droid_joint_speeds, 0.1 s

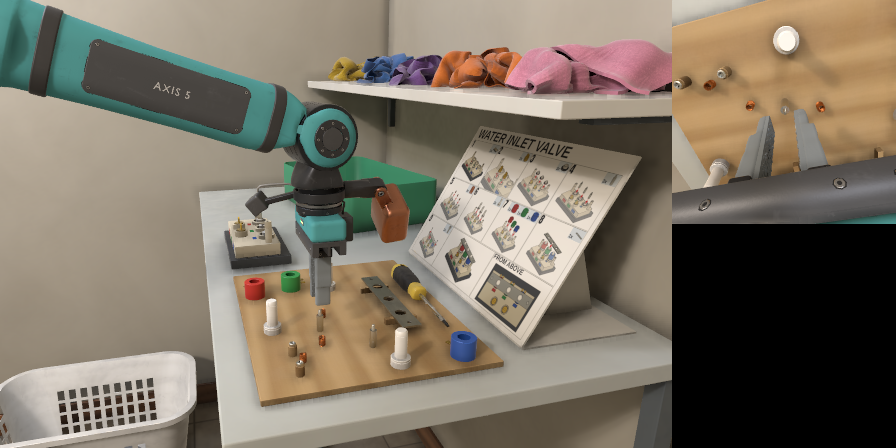R joints 8 5 103 0 72 10, 690 -93 72, 0 0 -100, 32 95 0, 21. Camera 323 -680 376, 54 80 -28, 83 -56 -1

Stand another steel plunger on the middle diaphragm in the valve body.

[0.00, 0.00, 0.00, 0.00, 0.00, 0.00, 0.81]
